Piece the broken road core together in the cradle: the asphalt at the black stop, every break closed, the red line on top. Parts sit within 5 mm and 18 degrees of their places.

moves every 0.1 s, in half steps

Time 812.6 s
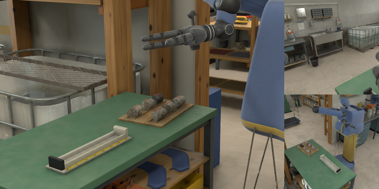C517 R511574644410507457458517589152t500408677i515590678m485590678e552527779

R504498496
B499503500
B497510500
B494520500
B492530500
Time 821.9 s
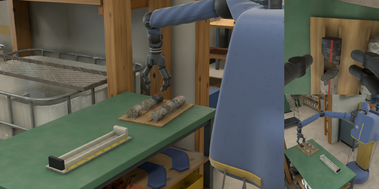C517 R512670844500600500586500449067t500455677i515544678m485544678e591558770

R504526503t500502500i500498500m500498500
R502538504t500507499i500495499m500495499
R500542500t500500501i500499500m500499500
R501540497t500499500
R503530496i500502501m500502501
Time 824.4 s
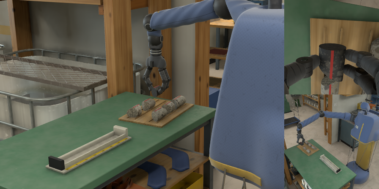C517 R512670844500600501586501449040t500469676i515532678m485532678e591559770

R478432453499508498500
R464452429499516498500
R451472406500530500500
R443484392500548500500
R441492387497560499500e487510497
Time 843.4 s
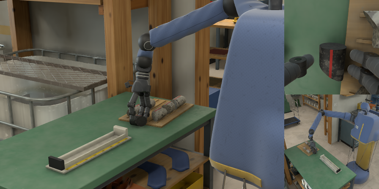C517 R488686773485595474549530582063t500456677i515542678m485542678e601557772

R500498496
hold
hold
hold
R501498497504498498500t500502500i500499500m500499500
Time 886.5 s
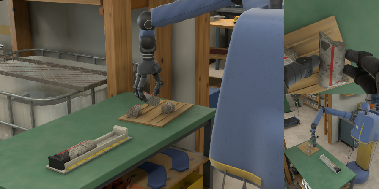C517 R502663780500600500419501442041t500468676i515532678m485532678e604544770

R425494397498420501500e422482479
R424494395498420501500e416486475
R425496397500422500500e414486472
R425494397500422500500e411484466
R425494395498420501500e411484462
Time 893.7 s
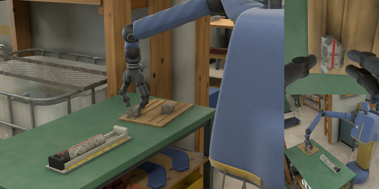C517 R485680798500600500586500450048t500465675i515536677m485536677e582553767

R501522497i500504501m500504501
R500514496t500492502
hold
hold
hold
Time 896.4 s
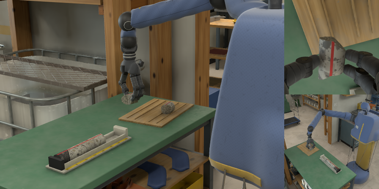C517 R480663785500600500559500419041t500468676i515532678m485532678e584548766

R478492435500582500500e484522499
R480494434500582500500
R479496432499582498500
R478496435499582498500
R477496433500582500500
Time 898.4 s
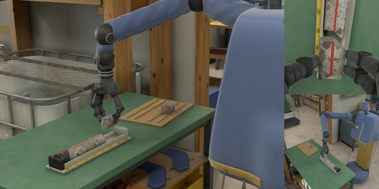C517 R459668719500600500419500558041t500468676i515532678m485532678e556548753

R500512491500502500500
R500502496
hold
R500496496
hold
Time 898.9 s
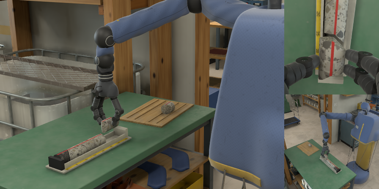C517 R459670718500600500419500559041t500468676i515532678m485532678e555549753

R499500498
R499506498
R499518498497500499500
R497530499
R498534501497500499500
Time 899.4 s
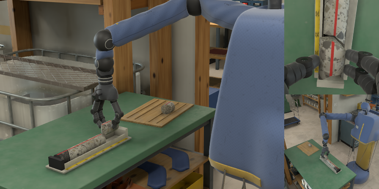C517 R458674719501600499419502559041t500468676i515532678m485532678e554553753

R499528498
R501524497
R502520495e496516500
R500516496e495512498
R497512495e492514497
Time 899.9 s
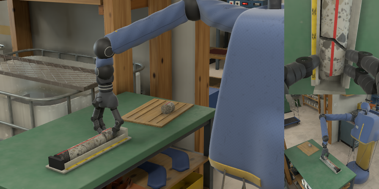C517 R458682719501600498419502559041t500468676i515532678m485532678e553557753

R496506493e492514497
R496500493e494504496
R498498492
hold
hold
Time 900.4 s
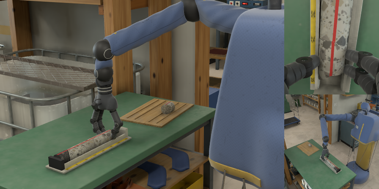C517 R457683718501600498419502559041t500468676i515532678m485532678e552558753

hold
R499498498t500512497i500490498m500489498
R499496498t500501500i500499500m500499500
R501494497t500499500i500502500m500502500
R501492497t500498500i500503500m500503500
R501484497t500497500i500504500m500504500
R499474498t500492500i500507500m500507500
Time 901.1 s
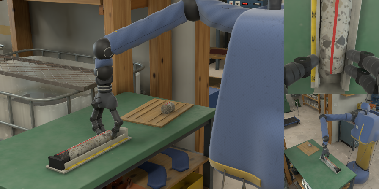C517 R457681718501600498419502559049t500464676i515536678m485536678e552557753

R502452499t500490500i500509500m500509500
R506434504t500492500
R521434523e527462509
R540446547t500498500e548464520
R558464574e568480533
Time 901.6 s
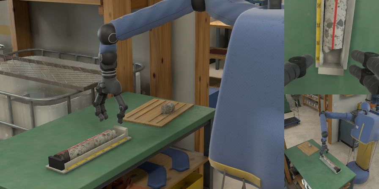C517 R463667725501600498419502559066t500455676i515544678m485544678e560548755

R571480592500498500500e582490539
R579492599500496500500e587496539
R580496601502496499500e585502535
R580496601502496499500e585502531
R580496601502496499500e583502527
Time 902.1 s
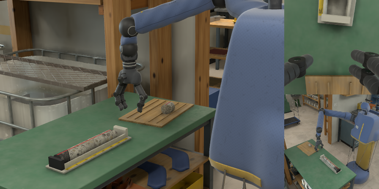C517 R484666754500600498417501556066t500455676i515544678m485544678e584546766

R582498600502496499500e581502524
R580498601502496499500e577502519
R581498603502496499500e573506517
R581496603502496499500e574504514
R582500600502496499500e571506511
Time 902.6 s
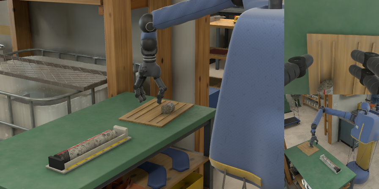C517 R506666782500600499415501553066t500455676i515544678m485544678e607546771

R579500599503496501500e558508509
R573502591e548510507
R563506580502498499500e538512505
R552514563502498499500e525516505
R540518549
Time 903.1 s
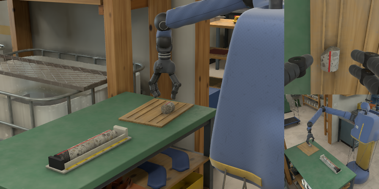C517 R523669805500600499414500550066t500455676i515544678m485544678e621548773

R526518529
R513516512
R504508503
hold
hold
hold
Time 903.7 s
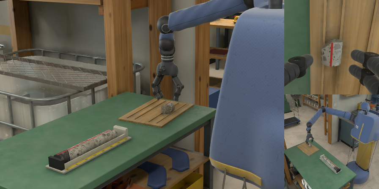C517 R526672808500600500414500550066t500455676i515544678m485544678e623550774

hold
hold
R500496496
R500494496
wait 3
R501504497t500501500i500499500m500499500
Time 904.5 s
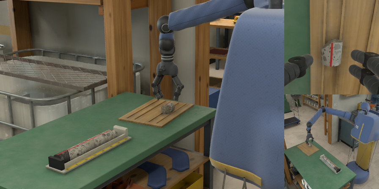C517 R525672808500600500414500550066t500455676i515544678m485544678e623550774

R501512497t500507499i500495499m500494499
R501524497t500503500i500497500m500496500
R500532496t500506499i500495499m500495499
R500534496t500514497i500488498m500489498
R501528497t500503500i500498500m500498500e487516502
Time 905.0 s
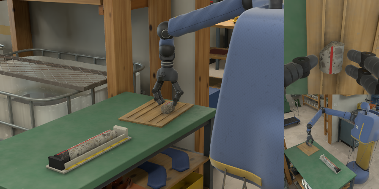C517 R525680808500600500414500550045t500467674i515534677m485534677e622554774

R503522496t500495501i500503501m500503501
R500512496
R500506496t500495501i500503501
hold
R501496497
hold
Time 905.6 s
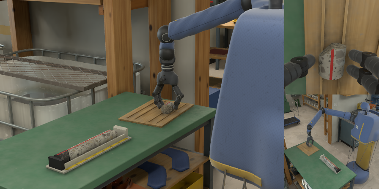C517 R526684808500600500414500550058t500459676i515540678m485539678e621555774

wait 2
Rt500505500i500495500m500495500
hold
Rt500505500i500495500m500495500
Rt500505500i500495500m500495500
Rt500505500i500495500m500495500
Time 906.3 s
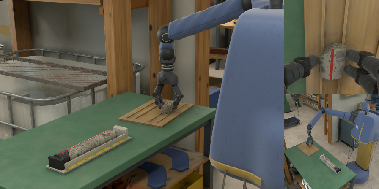C517 R526684808500600500414500550048t500464676i515535678m485534678e621555774

Rt500505500i500495500m500499500
Rt500504499i500496499m500496499
Rt500513496i500489497m500489497
Rt500522493i500482495m500482495
Rt500524491i500481494m500481494
R501490497t500524492i500480494m500480495
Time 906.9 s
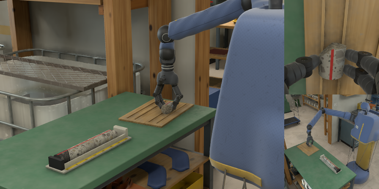C517 R526684808500600500414500550041t500468676i515532678m485532678e621555774

R501482497
R498462496
R498442496m500480494
R493426490e497470495
R485422479e492464493
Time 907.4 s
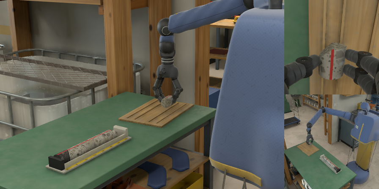C517 R525673808500600500414500551041t500468676i515532678m485532678e623550774

R468434458e477472494
R451454433499502498500e464486496
R437474415499504498500e451492496
R427486405500504500500e441494494
R425492399500504500500e434498493
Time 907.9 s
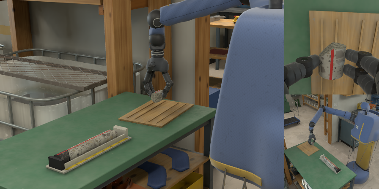C517 R511663790500600500415500552041t500468676i515532678m485532678e614544772

R424494397500504500500e428502491
R424496397500504500500e428504490
R424496397500504500500e424506487
R424494397498504501500e422502483
R423494396498504501500e419504481
